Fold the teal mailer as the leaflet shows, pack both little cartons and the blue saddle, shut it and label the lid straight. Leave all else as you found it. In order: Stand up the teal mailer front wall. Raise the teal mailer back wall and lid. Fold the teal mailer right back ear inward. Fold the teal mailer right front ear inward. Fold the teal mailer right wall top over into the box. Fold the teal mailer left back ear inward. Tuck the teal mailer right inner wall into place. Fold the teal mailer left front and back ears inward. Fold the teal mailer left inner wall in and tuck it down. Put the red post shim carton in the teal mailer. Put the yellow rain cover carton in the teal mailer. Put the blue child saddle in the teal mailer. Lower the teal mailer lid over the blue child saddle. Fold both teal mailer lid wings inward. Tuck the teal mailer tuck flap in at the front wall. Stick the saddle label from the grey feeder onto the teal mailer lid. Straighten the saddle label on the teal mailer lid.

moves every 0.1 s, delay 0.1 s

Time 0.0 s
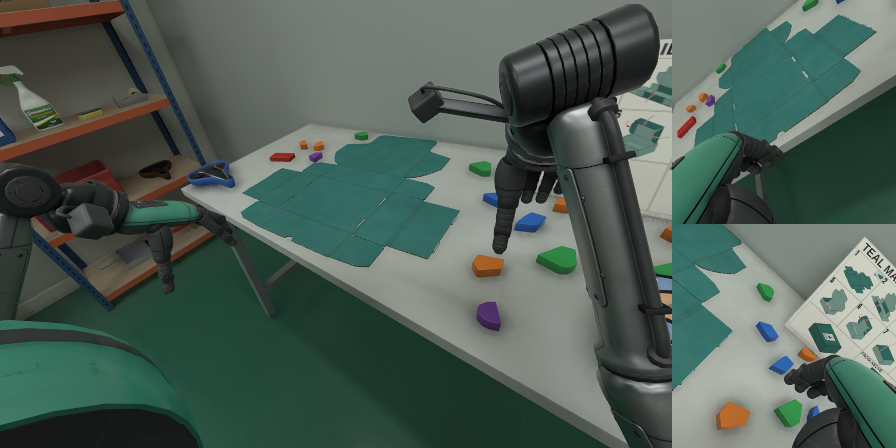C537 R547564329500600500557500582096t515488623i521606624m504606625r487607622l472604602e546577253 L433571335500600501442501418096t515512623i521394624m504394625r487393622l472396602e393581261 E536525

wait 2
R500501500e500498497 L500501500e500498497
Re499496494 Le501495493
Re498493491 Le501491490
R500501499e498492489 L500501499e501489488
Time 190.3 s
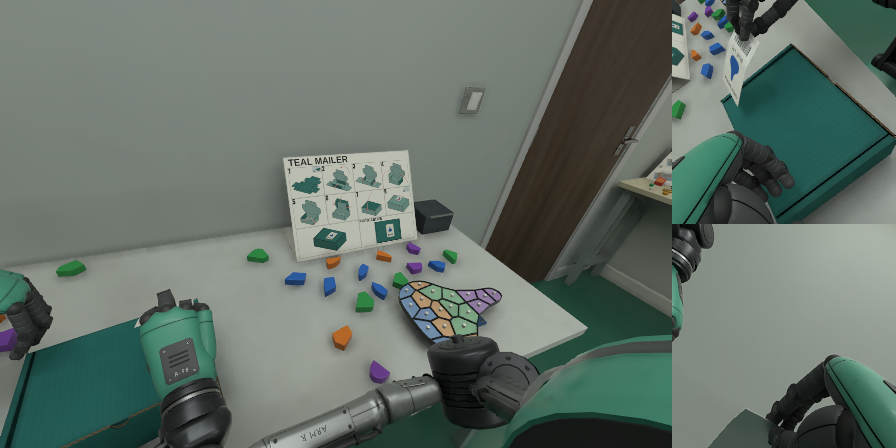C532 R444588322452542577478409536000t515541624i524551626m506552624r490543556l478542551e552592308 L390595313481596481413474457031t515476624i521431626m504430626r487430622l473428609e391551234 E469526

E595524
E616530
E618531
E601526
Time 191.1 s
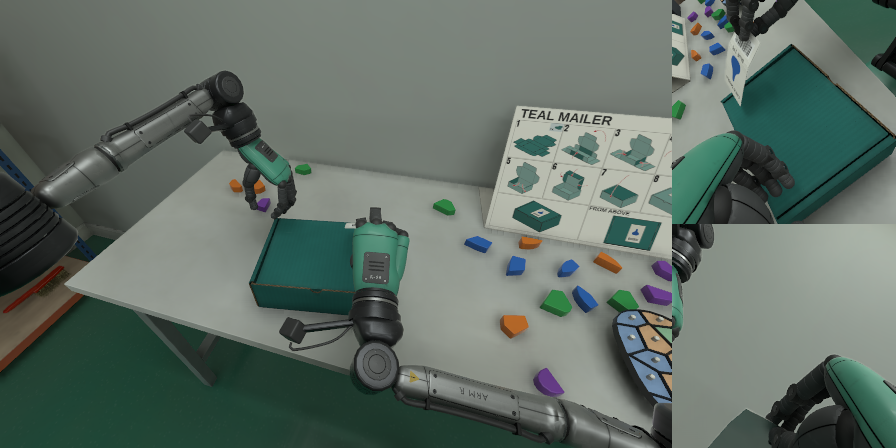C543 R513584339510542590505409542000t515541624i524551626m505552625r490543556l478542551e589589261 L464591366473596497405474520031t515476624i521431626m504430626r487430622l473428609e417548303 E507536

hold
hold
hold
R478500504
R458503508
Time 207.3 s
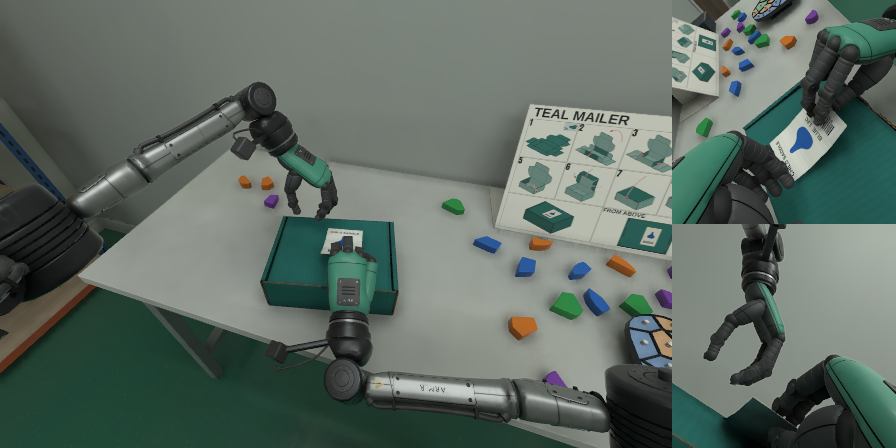C543 R501603340504545589502411545000t515541624i524552625m506551625r490543556l478541551e581585270 L487594363489599501402489513031t515476624i521431625m504430625r487430622l473428609e419553303 E508536

R500505499 L537510493503498490500
L529514495502498492500
L517519497
R500500499 L506521499501499498500
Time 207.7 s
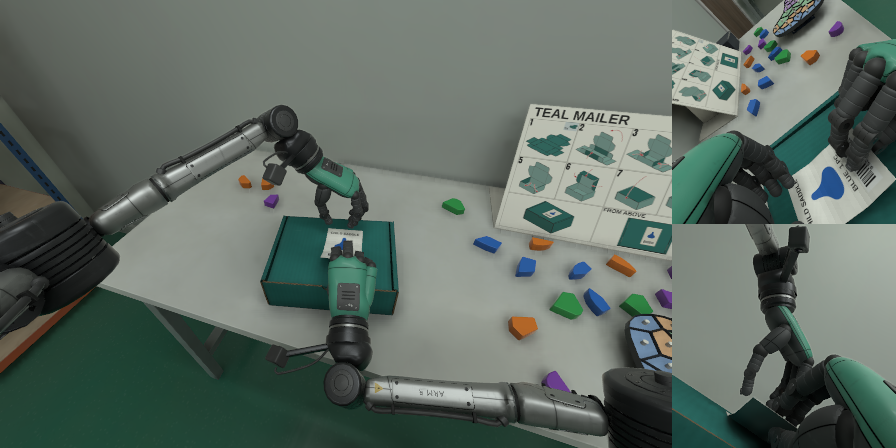C543 R501605340504545589502411545000t515541624i524552625m506551625r490543556l478541551e580586269 L502598360502600504401501510031t515476624i521431625m504430625r487430622l473428609e421558303 E508536

L501519500
L499516499
L500508499
hold
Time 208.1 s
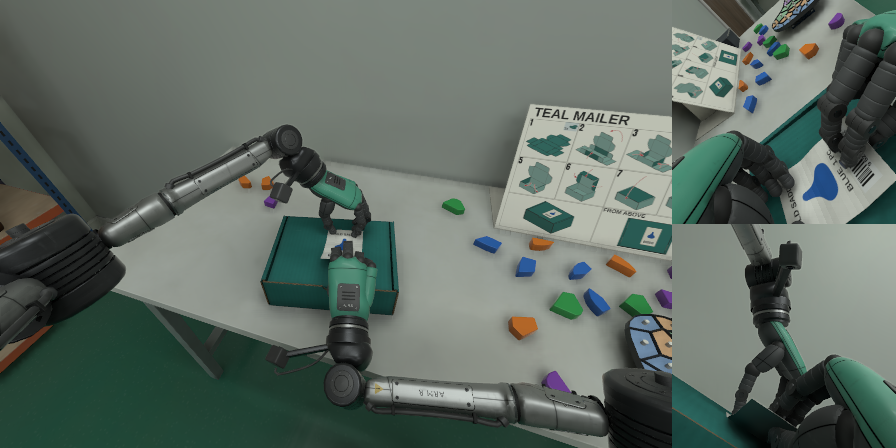C543 R501605340505545589502411545000t515541624i524552624m506551625r490543556l478541551e580586269 L502604361503600505400502509031t515476624i521431625m504430625r487430622l473428609e422562302 E508536

hold
Lt501500501
Rt500510496i498495498m500496498 L499506500
Rt500503499i499498499m500498499 Lt501499501
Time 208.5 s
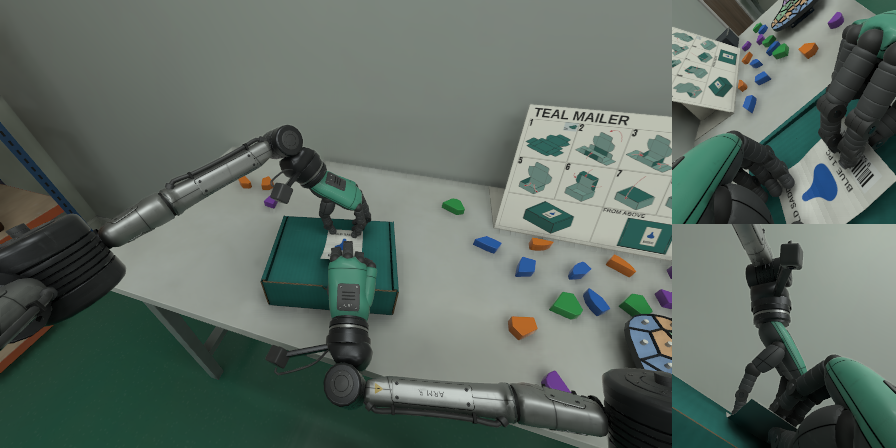C543 R501605340505545589502411545000t515541624i524552624m506551625r490543556l478541551e580586270 L502604361502600505400502509031t515476624i521431625m504430625r487430622l473428609e422561302 E508536

Rt500499500i500501500m500501500
Rt500499500m500501500
Rt500498500i501502500m500502500 Lt501500500
Rt500498500i501503500m500503500
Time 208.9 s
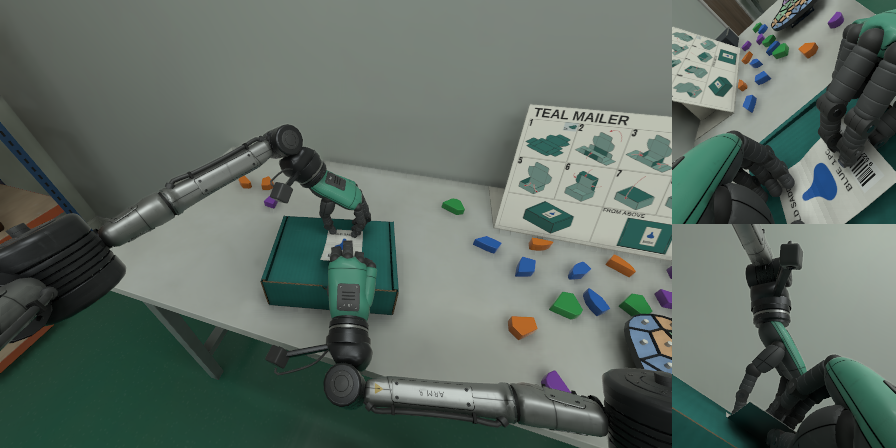C543 R501605340504545589502411545000t515539624i524553624m506552625r490543556l478541551e580586270 L502604361502600505400502509030t515475625i521431625m504430625r487430622l473428609e422561302 E508536

Rt500495500i500505500m500507500r500499501l500499501
Rt500494500i500505501r500500503
Rt500495500i500504501r500499504l500499504
Rt500497500r500498507
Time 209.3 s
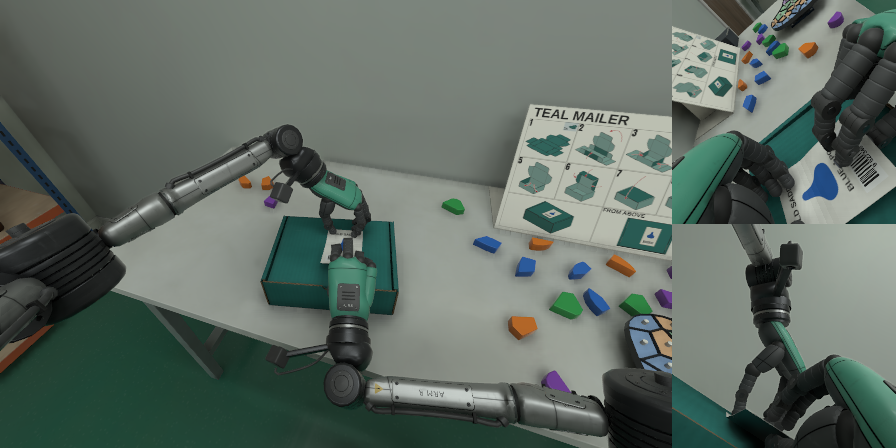C543 R501605340504545589502411545011t515533624i524558625m506559625r490542558l478540552e580586270 L502604361502600505400502509030t515475624i521431625m504430625r487430622l473428609e422561302 E508536

Rl501499506
Ri500501500m501501500r500499505
Rt499496500i500503500m501503500r500500502l501499504
R500499501r500500501
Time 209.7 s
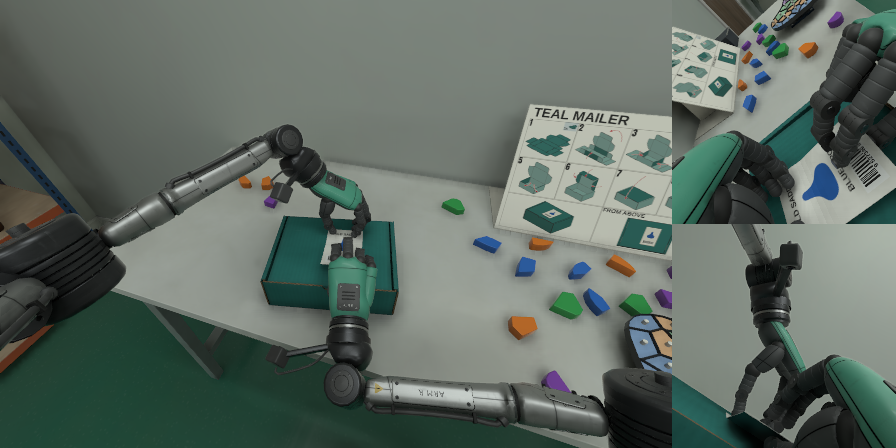C543 R501605340504545589502411545014t515531624i524560625m506560625r490540565l478539558e580586270 L502604361502600505400502509030t515476624i521431625m504430625r487430622l473428609e422561302 E508536

R500498502t499495500i500504500m500503500
R500497502t499494500i500504500m500504500
R500497502t500494500 Lt501501500
R500497502t500493500i500504500m500504500
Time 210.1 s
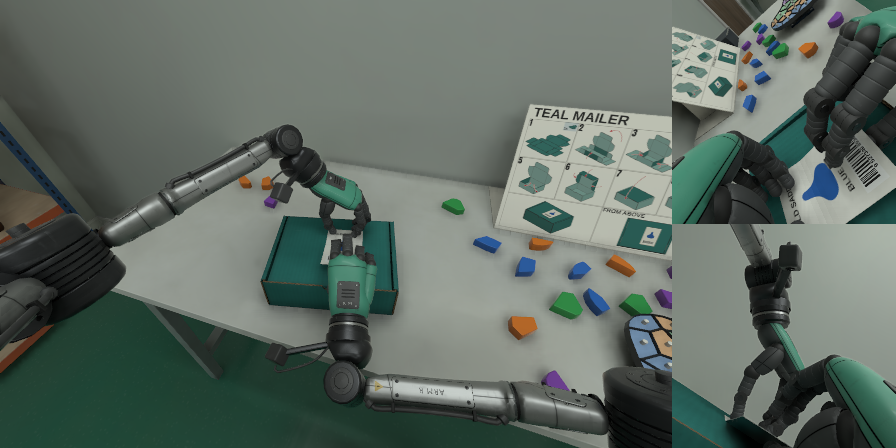C543 R501604340504545589502411545023t515527624i524565625m507565625r490540566l479539560e580586270 L502604361502600505400502509030t515476624i521431625m504430625r487430622l473428609e422561302 E508536

R500497502t500494500
Rt500495500
R500499501
hold
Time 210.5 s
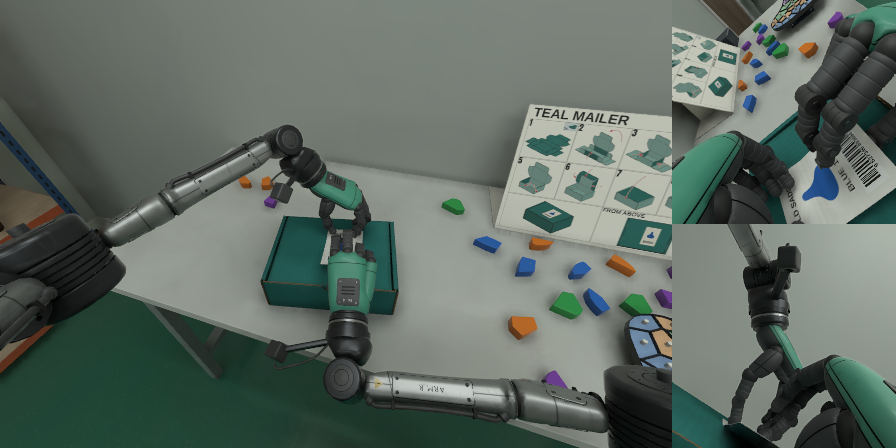C543 R501603341504545589502411545031t515522624i524568625m507568625r490540566l479539560e580585270 L502604361502600505400502509031t515476624i521431625m504430625r487430622l473428609e422561302 E508536

Rt500499501
hold
Rt500500501
Rt501501500 Lt501500501
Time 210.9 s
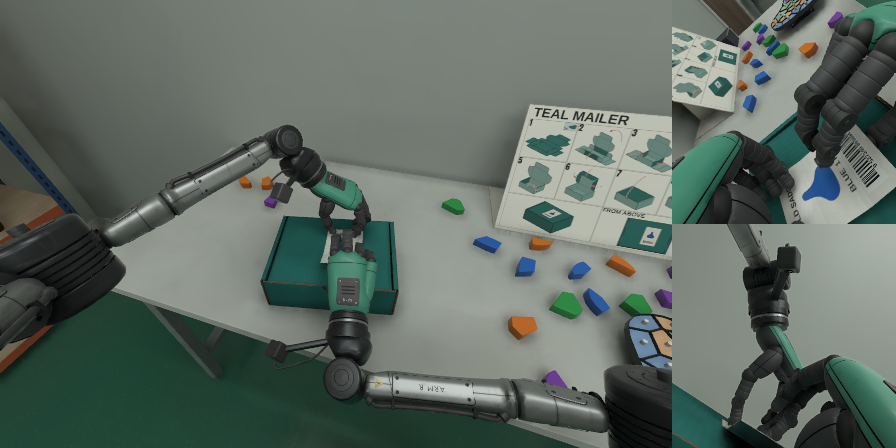C543 R501603341504545589502411545031t515522624i524568625m507568625r490540566l479539560e580585270 L502604361502600505400502509031t515476624i521431625m504430625r487430622l473428609e422561302 E508536

hold
R501501501t501502500
R501501502
R500501502
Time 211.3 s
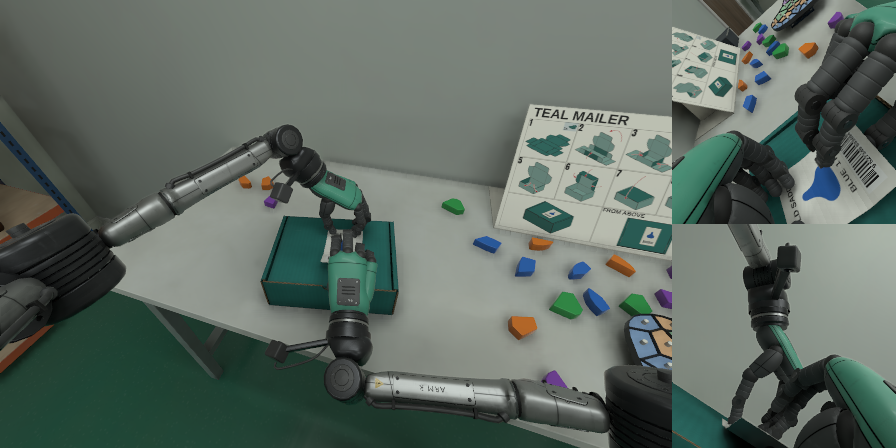C543 R501603341504545589502411545030t515523625i524568625m507568625r490540566l479539560e581585270 L502604361502600505400502509030t515476625i521431625m504430625r487430622l473428609e422561302 E508536

Rt500501500
hold
hold
R500500498
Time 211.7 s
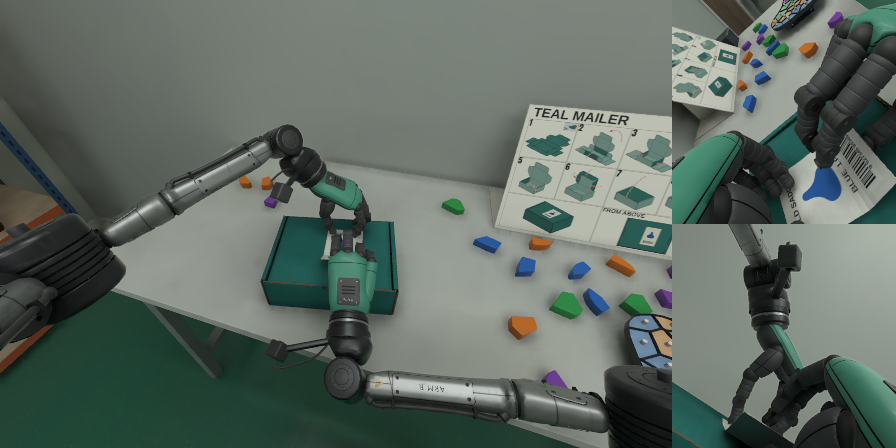C543 R501603341505545589502411545028t515525625i524568625m507568625r490540566l479539560e581585270 L502604361502600505400502509030t515476625i521431625m504430625r487430622l473428609e422561302 E508536

R499500494 Lt501500500
R499500492
R499499490t499502499
R499499493
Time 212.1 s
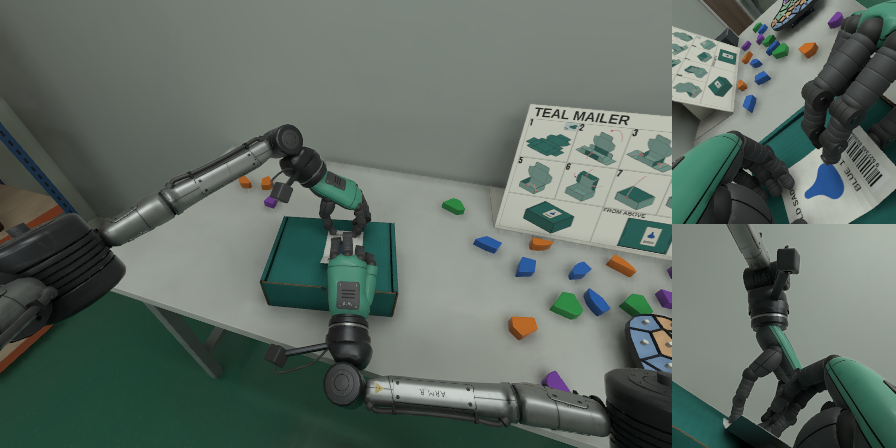C543 R501603339505545589502411545029t516524625i524568625m507568625r490540566l479539560e581586269 L502604360502600505400502509030t518475624i521431625m504430625r487430622l473428609e422561302 E508536

R499499496
Lt496502500
Lt495502500
Lt494502500
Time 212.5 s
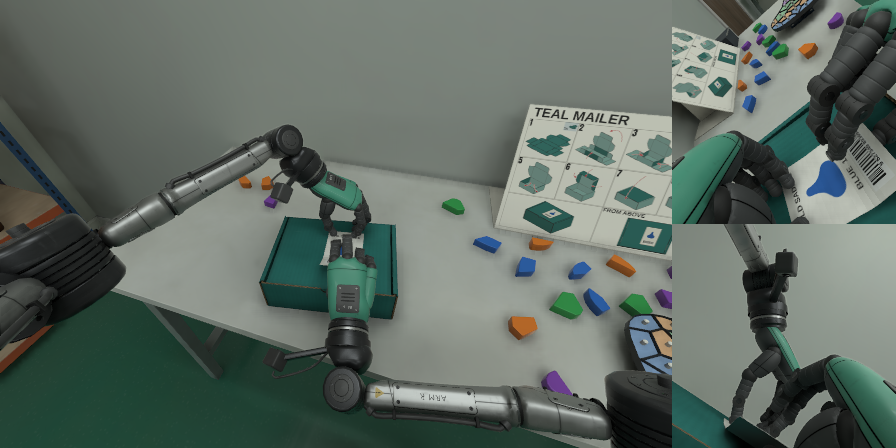C543 R501603338505545589502411545029t515524624i524568625m507568625r490540566l479539560e581586269 L502604360502600505400502509029t519475624i521431625m504430625r487430622l473428609e422561302 E508536

L499507500500501500500t493502500
L499508501500501501500t493503500
L499509501500501502500t493503501
R500501501 L499510501500500502500t493503501
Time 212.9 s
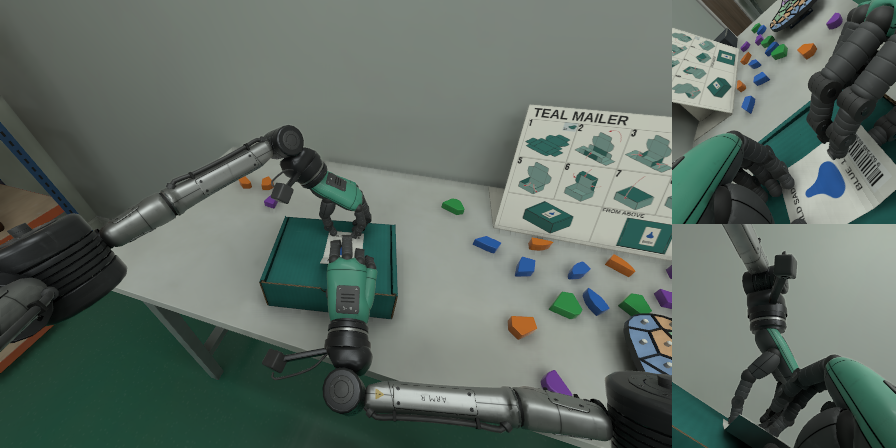C543 R500603338504545589502411545028t515525624i524568625m507568625r490540566l479539560e581586269 L503604361502600505400501510030t516475624i521431625m504430625r487430622l473428609e422562302 E508536

R500501497e501498502
R499501493
R498500492 Li500498501
R498500492 Lt498501500
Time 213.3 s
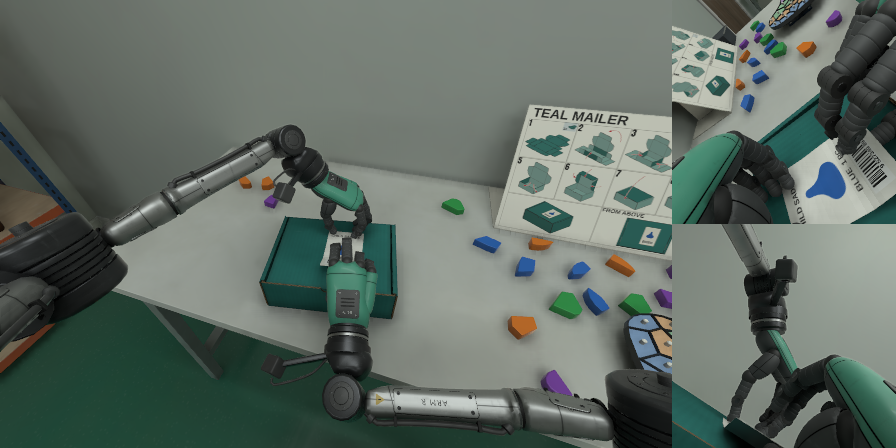C543 R500603335504545589502411545028t515525624i524568625m507568625r490540566l479539560e581586270 L503604360501600505400500509031t512477625i521432625m504430625r487430622l473428609e423561303 E508536

R499500495
R500501499 Lt500501500
Lt501500500i500497501
hold
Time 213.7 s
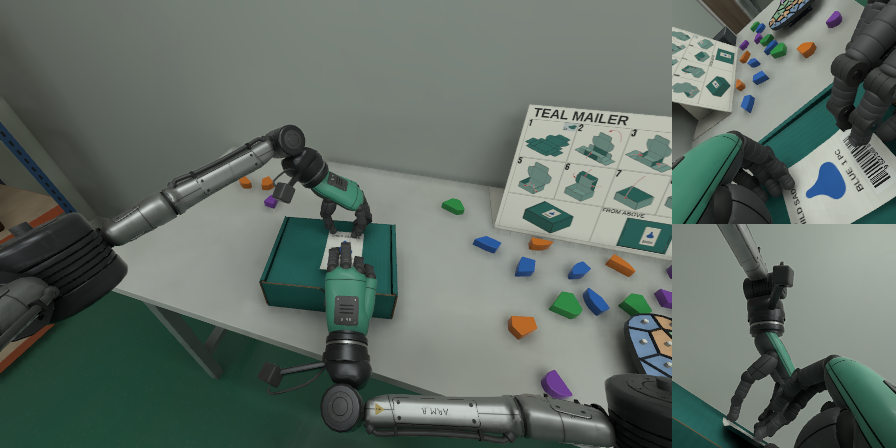C543 R500603333504545589502411545028t515525624i524568625m507568625r490540566l479539560e581587269 L503604360501600505400500510031t512477624i521432625m504430625r487430622l473428609e423561303 E508536

Lt502499500
Li500496501
R500500497 Lt502499500
R499498487t501509499i499495499m499496499r500500499l500501499 Lt503499500
R498497485t500501500i500498500m500498500r500500501l500501500
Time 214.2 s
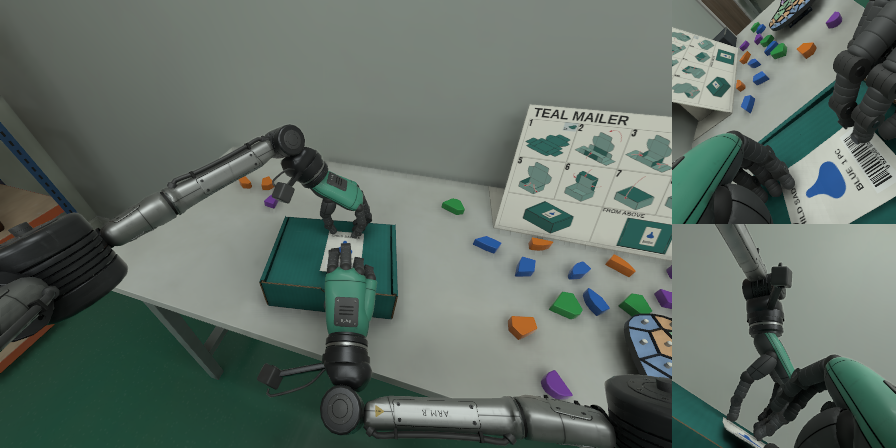C543 R500603332504545589502411545027t515526624i524568625m507568625r490540566l479539560e581587269 L503604361501600505400501510031t513477624i521432625m504430625r487430622l473428609e423561303 E508536

Rt501505499i499497499m500497499r500500501 Lt504498500i499496501
R499500499t502517495i499491498m500491497r500500498l501500498
R500501501t500501500i500499500m500499500r500500499l500499500 Lt504498500
Rt500507498i500496499m500496499r500500498l500500499 Lt504498500
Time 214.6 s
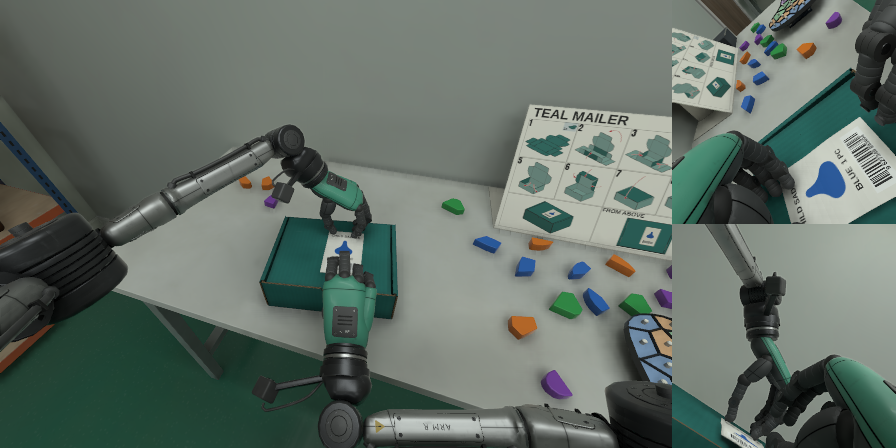C543 R499602328504545589502411545007t516539621i523560624m506560623r490540565l479539558e581588267 L503604361501600505400501510031t513476624i521431625m504430625r487430622l473428609e423561303 E508536

R502501498497494499500t499490503i501504501m500504502r500500501l500500501 L500509501500501502500t504498500i499496501
R504502490493483498500i500503501e533482497 L501508500500502502500t504498500
R506502485490475497500t499495502m500502501e547471495 L501507500500502501500i500495501
R507502483489473496500t500498501i500500501m500500501r500500501e550466491
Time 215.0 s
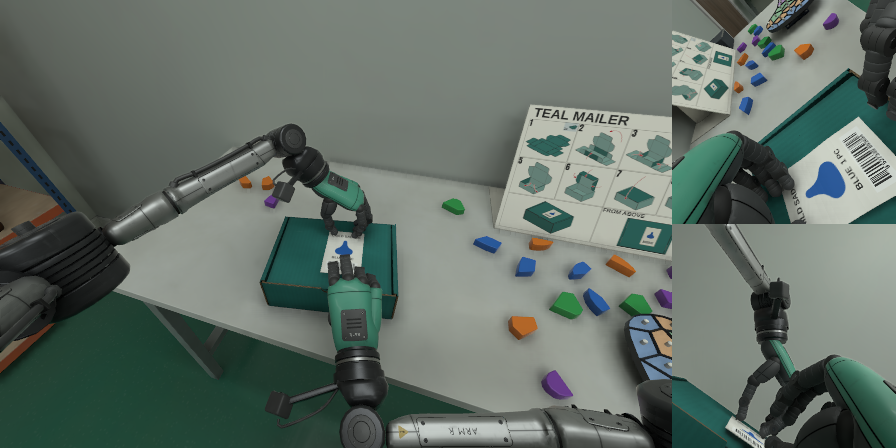C543 R500602325492551586493414550018t515531624i524563625m506564625r490540565l478539559e587585267 L503604360501600505401500512029t516475624i520432625m504430625r487430622l473428609e423561303 E508536

R506502483489473496500t500501500i500501500e547463488
R505502483489472496500t500507498i500498499m500497499r500500499e542461486 L500507500t501499500i500494501
R505504484488472496500t500502500i500498500m500498500r500501500e537461485 Li500493501
R505508485487473495500t500505499i500497500m500497499e530464486 Lt500499500
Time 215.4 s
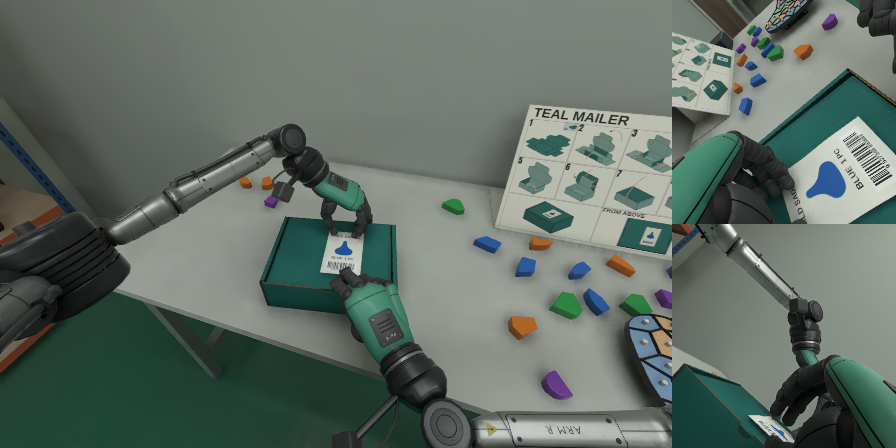C543 R501604317465565568467424555013t515534623i523563625m506562625r490540565l478539559e606570262 L503604360501600505401500512029t517476624i521432625m504430625r487430622l473428609e423561303 E508536

R503517492487478493500t501512496i499494498m500494497r500500498l500500498e516472495
R499531501486486491500t500498500i500499500m500501500r500499500l500500501e501484509
R498532510488493491500t500494502i501502501 Lt499499500i500492501
R500520516r500500501
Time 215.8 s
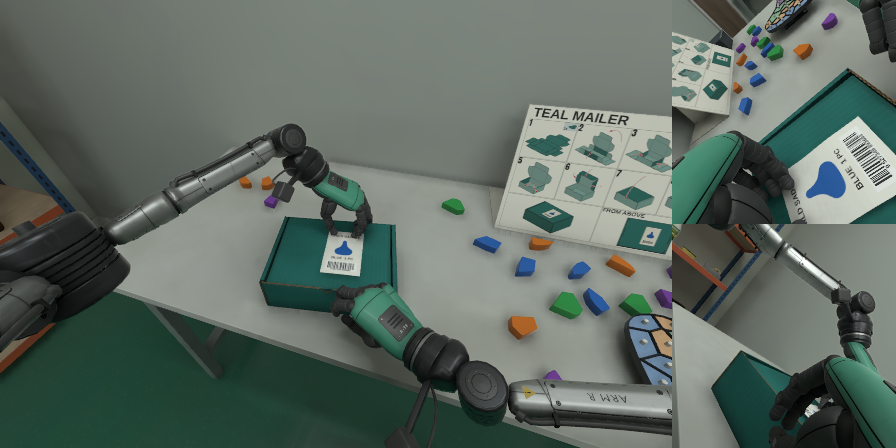C543 R501614313458579544445439557007t515538622i523560624m506559624r490540565l478539559e613559261 L503604360501600506401500512030t517476624i521432625m504430625r487430622l473428609e423561303 E508536

R502507514498499498500m500501501 L500507497
L499507491t498499500
L498507485i501493501
R500500501 L497507482e487501494
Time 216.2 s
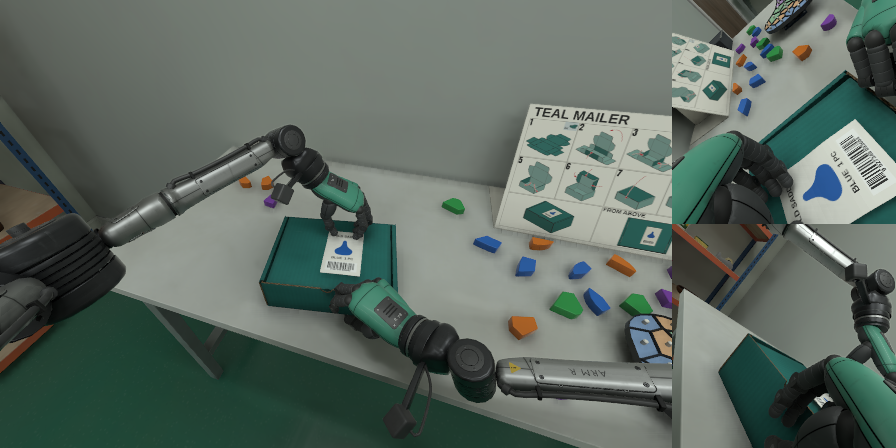C543 R502617317460582540442443558014t515532624i524561625m506562625r490540566l478539560e611558264 L503604358501600506401500512031t514475624i520429625m504430625r487430622l473428609e422561302 E508536

L497507482t501500500i502496501
L497507482i502498501
R500500501 L497508482t501501500i502500501
L496508482
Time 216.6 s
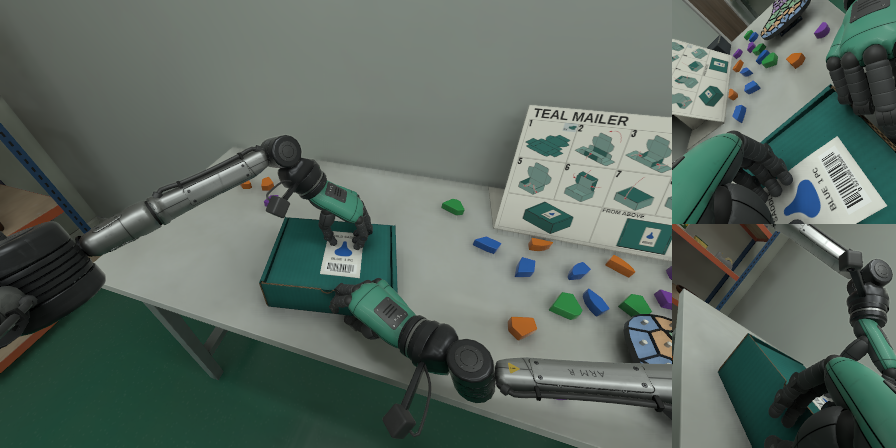C543 R502617317460582541442443558014t515532624i524561625m506561625r490540566l478539560e611558264 L502605352502600506401501512031t514475624i521427626m504430625r487430622l473428609e417562300 E508536

L496507482t501501500i501501501
L496507482i501501501
L497508482i501501500
Rm500501500 L496508482i501501500
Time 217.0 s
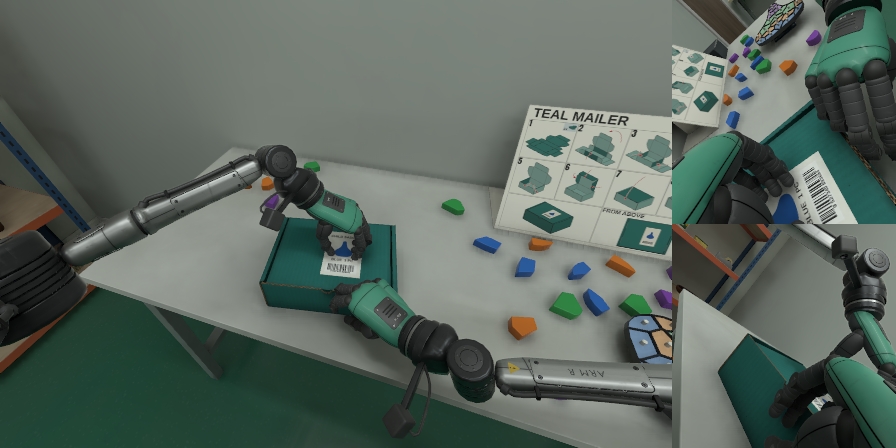C543 R502617317460582541442443558014t515532624i524561625m506561625r490540566l478539560e611558264 L501605345502600506401501512031t515476624i521429626m504430625r487430622l473428609e412563297 E508536

L496508482
L496507482i501500500
Rm500502500 L497507486
L497507492
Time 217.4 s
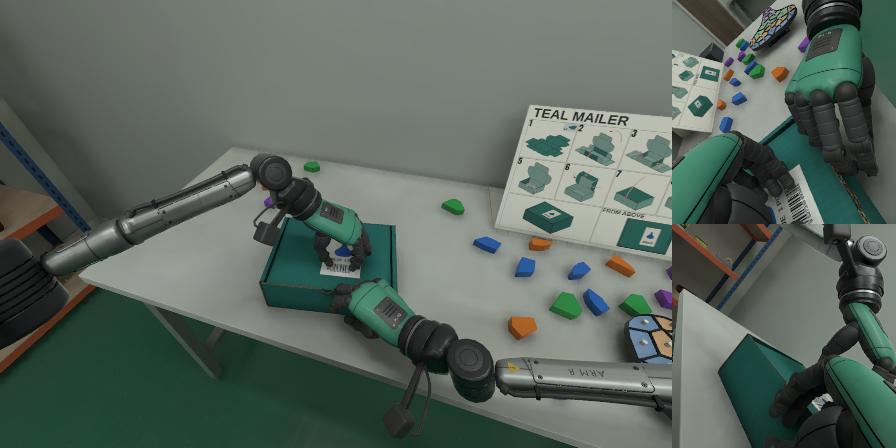C543 R502617317460582541442443558014t515532624i524561625m506561625r490540566l478539560e611558264 L501605339502600506401501512030t514475624i521431625m504430625r487430622l473428609e408563294 E508536

hold
Rm500502501
Lt502501501i501499501
hold
Rm499502501
L498507497
L498507493i500498500
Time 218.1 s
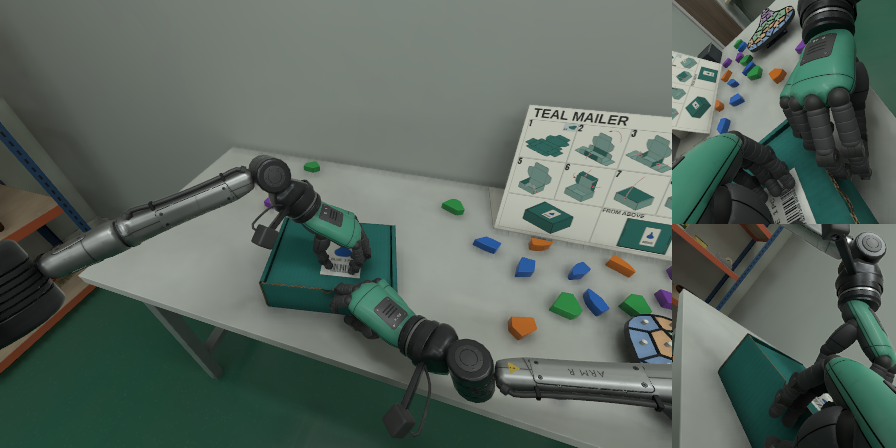C543 R502617317460582541442443558014t515532624i524561625m506561625r490540566l478539560e611558264 L500605338501600506401501512029t514475625i522432626m504430625r487430622l473428609e408563294 E508536

R503499495t500498500i500502500m500504501 L495496493t503502500i500497500
R510496484 L490477497
R513495478500499500500t500496500i500504500m500505500 L480465506499499501500t501504500i500496500m500497500r500497500l500497500
R511494482m500502499 L467471511499497500500t499502500i499498500e481483494
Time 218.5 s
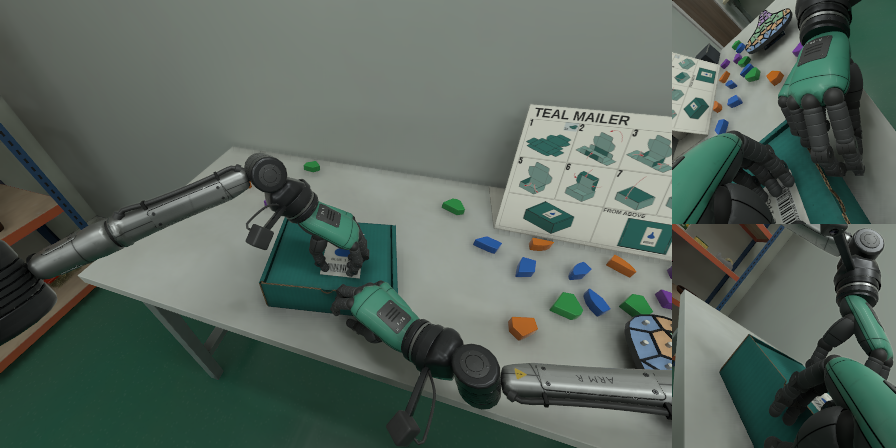C543 R504616314460582541442443558018t515531624i524563625m506564626r490540566l478539560e613557261 L498602335500600505401500512032t517477625i522429626m504430625r487430622l473428609e406562293 E508536

R508495489t500495500i500504500m500503499 L456484515499496500500t498504500i499497500m500495500r500495500l500495500e476485488
R507496494500499500500 L451490518498495500500
R506496495500498500500t500495500i500504500m500504500 L450491518498495500500t499504500i500497500m500496500r500496500l500496500
R507496495i500504500e505492493 L451493517498495500500t500504500i500497500m500497500r500497500l500497500
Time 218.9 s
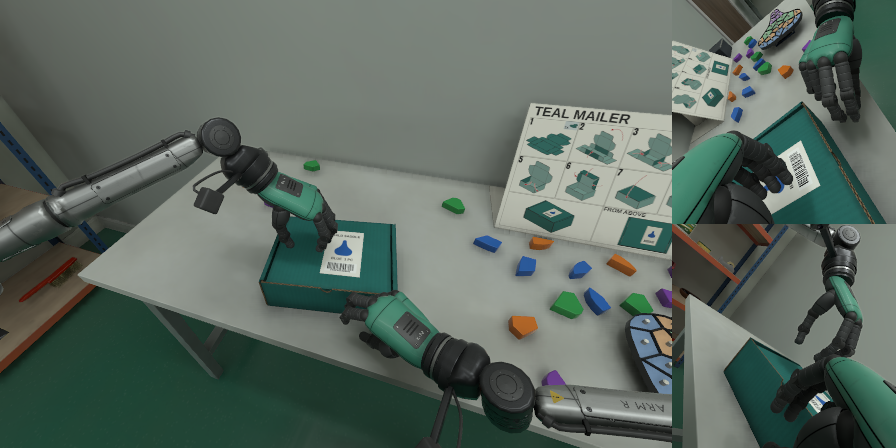C543 R508614308459582540441443557027t515526624i524567625m506568625r490540566l478539560e618555255 L482592341500600504400500507040t515481625i521426626m504425625r487425622l473423609e397555289 E508536

R507496495t500496500i500505500m500504500 L452493517498496500500t500504500i500496500m500497500r500497500l500497500
R507495495500499500500t500496500m500504500 L452492517499496500500t500504500i500496500m500496500r500496500l500496500
R507497494t500496500i500504500m500504500 L451493517499495501500t500503500i500496500r500496500
R507496495500499500500t500496500i500504500m500504500 L451492518498495501500t500505500i500496500m500496500r500495500l500496500
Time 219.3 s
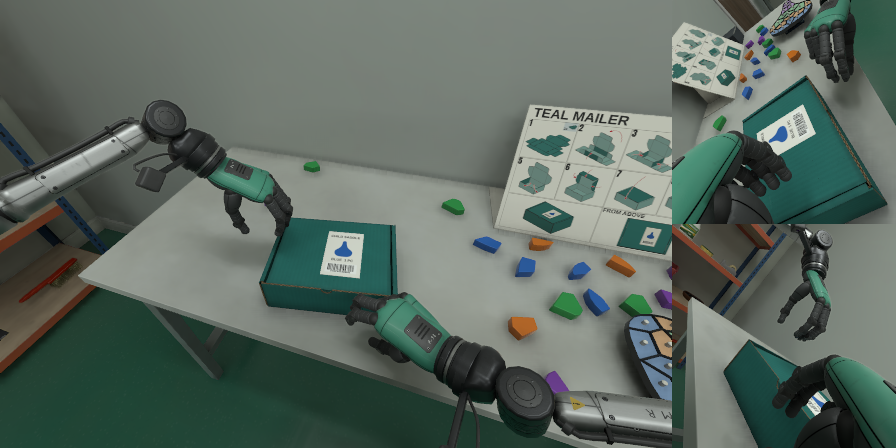C543 R510613307459582540441443556035t515522624i524572625m506572625r490540566l478539560e620553252 L464590348501600502400501501048t515485625i521422626m504422625r487422622l473419609e391552283 E508536

R507496495t500496500i500504500m500504500 L462494514i500497500m500497500
R507496496500499500500t500495500i500504500m500504500 L481497506499498500500
R506497497500499500500
R503498498
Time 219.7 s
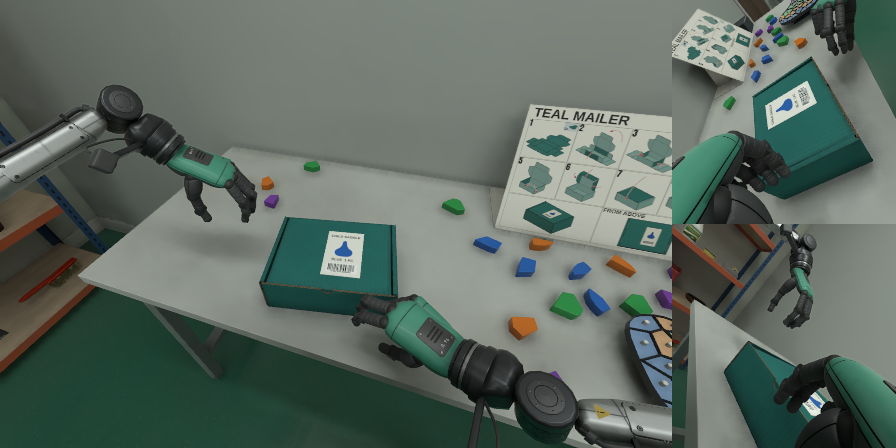C543 R514611305458582539440443556046t515516624i524578625m506578625r490540566l478539560e622551247 L446587354501600500400501495058t515490625i521417626m504417625r487416622l473414609e389551281 E508536

L501500500
hold
hold
hold
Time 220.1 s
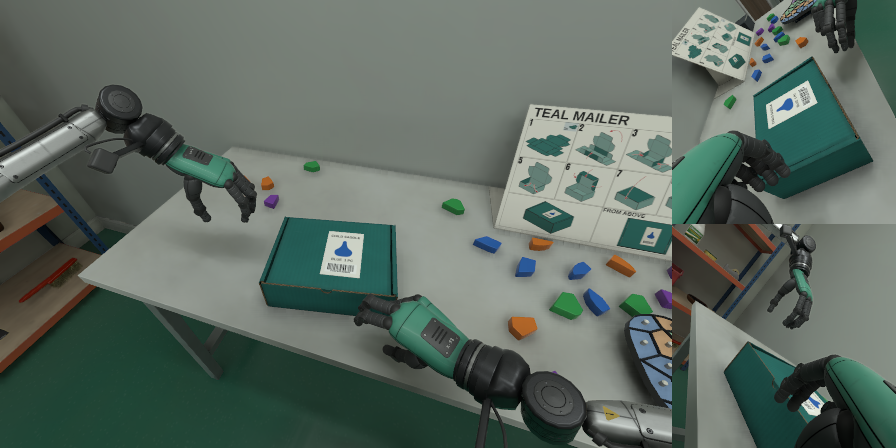C543 R514610304458582539440443555050t515514624i524579625m506579625r490540566l478539560e623551246 L446587354501600499400500495058t515490625i521417626m504417625r487416622l473414609e389551281 E508536

hold
R500499499
hold
hold
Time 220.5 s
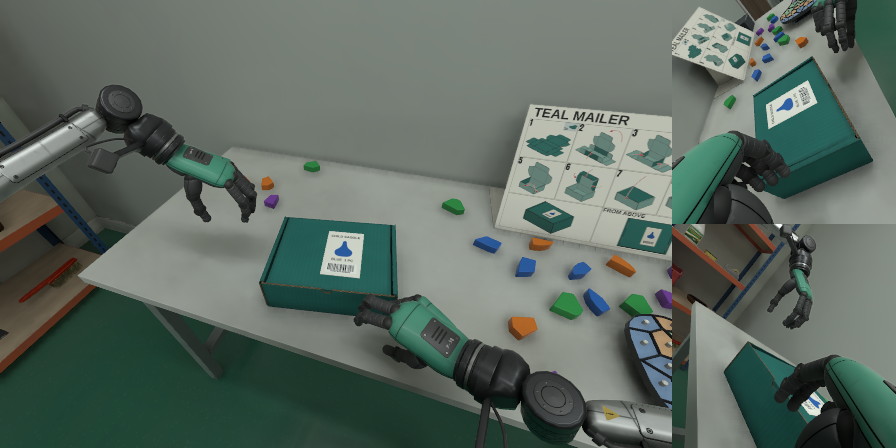C543 R514610304458582539440443555050t515514624i524579625m506579625r490540566l478539560e623551246 L446587354500600499400500495058t515490625i521417626m504417625r487416622l473414609e389551281 E508536

hold
hold
hold
hold
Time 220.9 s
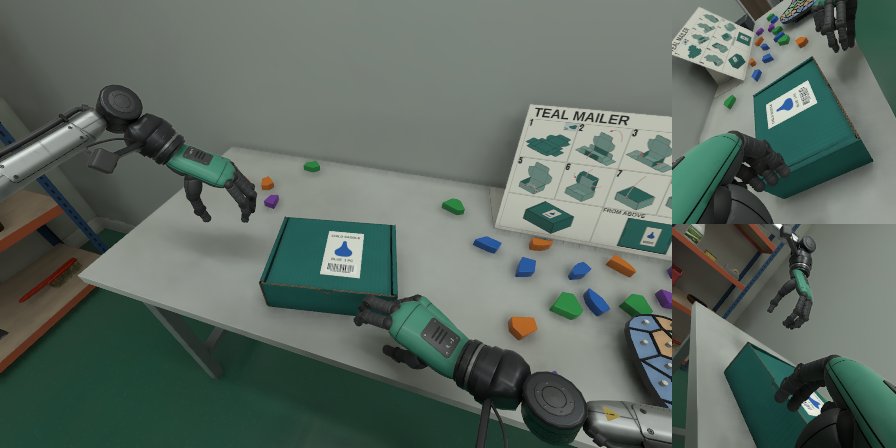C543 R514610304458582539440443555050t515514624i524579625m506579625r490540566l478539560e623551246 L446587354500600499400500495058t515490625i521417626m504417625r487416622l473414609e389551281 E508536

done
